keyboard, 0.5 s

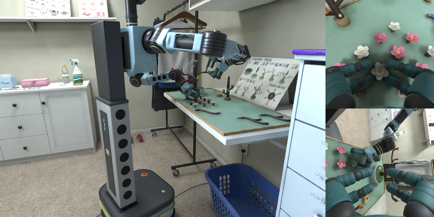R 262 136 1206, -62 42 66, -7 -87 49, 24, tips 19 -20 109, 19 20 109, -19 21 109, -19 -21 109. L 212 327 1259, 61 71 -35, -50 1 -86, 22, tips 19 19 109, 19 -19 109, -19 -18 109, -19 18 109. Base. Camera 1168, -1 29 96, 100 3 0

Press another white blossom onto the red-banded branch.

L> d11 f1 s7 ring 0 0 1
